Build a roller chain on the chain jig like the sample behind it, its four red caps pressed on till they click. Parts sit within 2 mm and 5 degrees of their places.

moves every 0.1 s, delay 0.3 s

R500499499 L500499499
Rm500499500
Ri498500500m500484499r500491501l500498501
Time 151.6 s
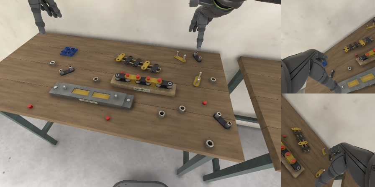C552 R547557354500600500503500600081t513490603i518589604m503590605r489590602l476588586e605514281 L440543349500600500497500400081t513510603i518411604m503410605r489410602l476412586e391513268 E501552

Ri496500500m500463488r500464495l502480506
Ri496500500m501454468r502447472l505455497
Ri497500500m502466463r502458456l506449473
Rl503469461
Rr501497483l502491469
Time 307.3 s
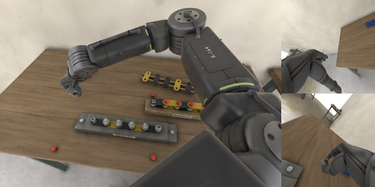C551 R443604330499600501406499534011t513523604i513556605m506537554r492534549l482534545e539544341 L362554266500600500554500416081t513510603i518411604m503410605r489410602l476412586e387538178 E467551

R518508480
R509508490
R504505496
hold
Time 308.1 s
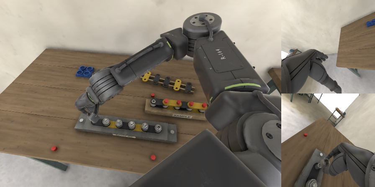C551 R457609314500600500404500529011t513523604i513556605m506537554r491535548l482535544e545548341 L362554266500600500554500416081t513510603i518411604m503410605r489410602l476412586e387538178 E467551

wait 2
R501501500500500501500
R501503500
R502506500499500501500
R502509500
R502511500
R501511500
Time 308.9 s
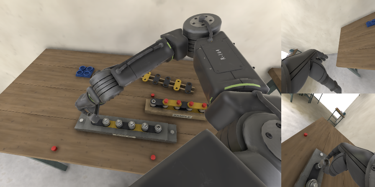C551 R457610314499600500404499529011t513523604i513556605m506537554r491535548l482535544e546549341 L362554266500600500554500416081t513510603i518411604m503410605r489410602l476412586e387538178 E467551

R501513499
R501514499
R501516499e497507500
R501515499
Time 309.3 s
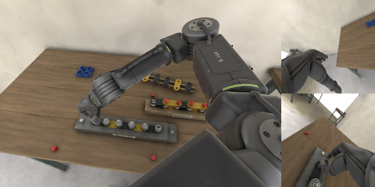C551 R457614314499600499404499529011t513523604i513556605m506537554r491535548l482535544e546552341 L362554266500600500554500416081t513510603i518411604m503410605r489410602l476412586e387538178 E467551

R501510500
R502505500
hold
hold
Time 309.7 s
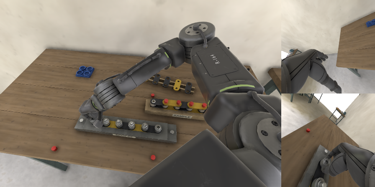C551 R457619314499600499404499529011t513523604i513556605m506537554r491535548l482535544e545554341 L362555266500600500554500416081t513510603i518411604m503410605r489410602l476412586e387538178 E467551

hold
R501501500t501506499i500495499r500501500
Rt500502500i500498500r500501500
Rt500499500i500501500r500499500
R501500500t500499500r500499500
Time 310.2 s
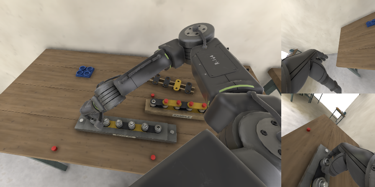C551 R457619314499600499404499529011t513523604i513556605m506537554r491535548l482535544e545555341 L362555266500600500554500416081t513510603i518411604m503410605r489410602l476412586e387538178 E467551

R501499500t500498500i500502500
R501496499t500498500i500502500
R501490499t500494500i500506500m500500501r500500501l500500501
R502483500t500494500m500500504r500500503l500498502
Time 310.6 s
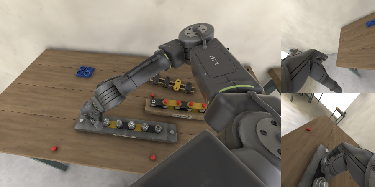C551 R457620314499600499404499529013t513521604i513557605m506537554r491534548l482535544e545555341 L362555266500600500554500416081t513510603i518411604m503410605r489410602l476412586e387538178 E467551

R506479504i500504500m500500505l501498503
R513477510i500502500m500500505l501498503
R525480522500501500500m499500504r500500502
R537484533t500499500
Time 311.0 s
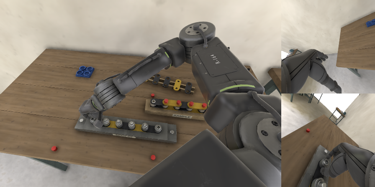C551 R457616314499600499404499529022t512516604i513563605m506537557r491534550l482534545e546552341 L362555266500600500554500416081t513510603i518411604m503410605r489410602l476412586e387538178 E467551

R548490543500502500500r500500502l500500502e562488489
R554494548500502500500m500500501
R556497551501502500500r500500502
R557498551501502499500l500500501
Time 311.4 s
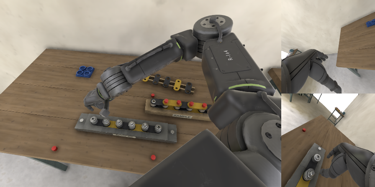C551 R466610322499600499405499530024t512514604i513564605m505537562r492534552l482532548e561548340 L362555266500600500554500416081t513510603i518411604m503410605r489410602l476412586e387538178 E467551

R557499551500502499500
R557499551500503499500r500500501l500501501
R556501551
R556502550501502499500
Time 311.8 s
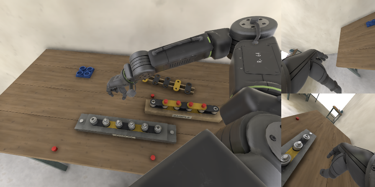C551 R485609340499600500405499532024t512514604i513564605m505536562r492534555l482532549e582548332 L362555266500600500554500416081t513510603i518411604m503410605r489410602l476412586e387538177 E467551

R554505549501502499500
R552508546
R547513542501502500500
R541516537
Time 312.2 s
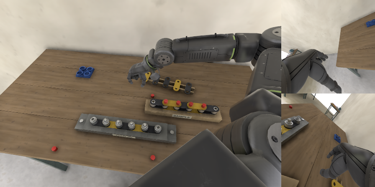C551 R501610355499600499406500535024t512514604i513564605m505537562r492534555l482533550e593549325 L362555266500600500554500416081t513510603i518411604m503410605r489410602l476412586e387538177 E467551

R532517529
R523515520
R514512511
R507509505
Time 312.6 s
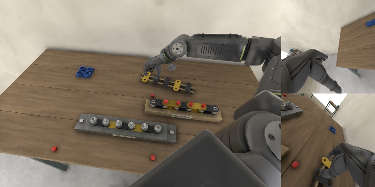C551 R519614372499600500407499537024t512514604i513564605m505537562r492534555l482533550e598551320 L362555266500600500554500416081t513510603i518411604m503410605r489410602l476412586e387538177 E467551

hold
R500502500500500499500
R500500499
hold
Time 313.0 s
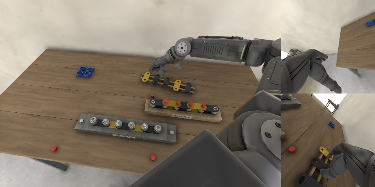C551 R524619376499600500407499537024t512514604i513564605m505537562r492534555l482533550e597552320 L362555266500600500554500416081t513510603i518411604m503410605r489410602l476412586e387538177 E467551

hold
hold
hold
R499499499
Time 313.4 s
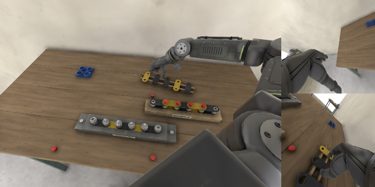C551 R524619376500600500407500537024t512514604i513564605m505537562r492534555l482533550e597552321 L362555266500600500554500416081t513510603i518411604m503410605r489410602l476412586e387538177 E467551

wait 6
R500500499
hold
hold
R501507498
R501513498
R501516498
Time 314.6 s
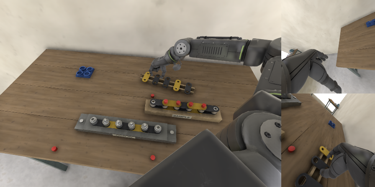C551 R523619376500600500407500537024t512514604i513564605m505537562r492534555l482533550e597552321 L362555266500600500554500416081t513510603i518411604m503410605r489410602l476412586e387538177 E467551

R501514499
R501509499
hold
hold
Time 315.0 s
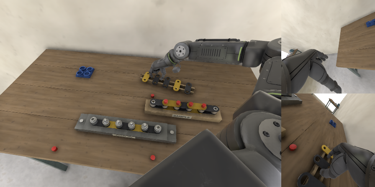C551 R524623376500600500407500537024t512514604i513564605m505537562r492534555l482533550e596553322 L362555266500600500554500416081t513510603i518411604m503410605r489410602l476412586e387538177 E467551

hold
Rt500503500i500498500
Rt500505500i500496500
Ri500496500
Rt500504500i500496500
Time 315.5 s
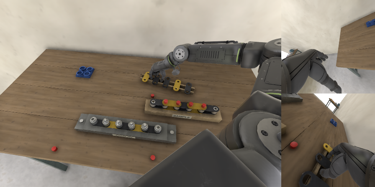C551 R524625376500600500407500537023t512515604i513564605m505537562r492534555l482533550e596553322 L362555266500600500554500416081t513510603i518411604m503410605r489410602l476412586e387538177 E467551

Rt500504500i500496500
Rt500504500i500496500
Rt500501500i500496500
Rt500502499i500498499
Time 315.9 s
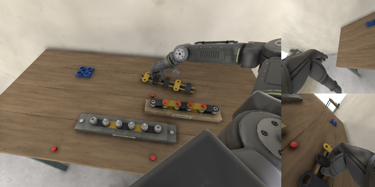C551 R524625376500600500407500537015t512520604i513559605m505537562r492534555l482533550e596553322 L362555266500600500554500416081t513510603i518411604m503410605r489410602l476412586e387538177 E467551

Rt501507498i501493498m500500498r500500498l501500498
Rt501509498i501492498m500500497
R500498499r500500498l501500498
R498493498m500500497r500500498l500500498
R496486495500498500500r500500498
R489476487500493500500m500500497r500500498l500500498
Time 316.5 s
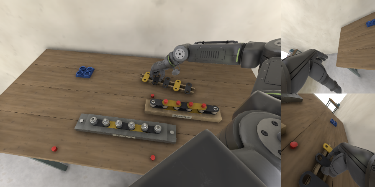C551 R524625376500600500407500537014t513521604i513558605m505537560r492534553l483533548e596553322 L362555266500600500554500416081t513510603i518411604m503410605r489410602l476412586e387538177 E467551

R481470479500487500500
R475468473500480500500m500500497r500500498l501501498e496491504 Le500499502
R472470470500474501500
R470475467500469501500
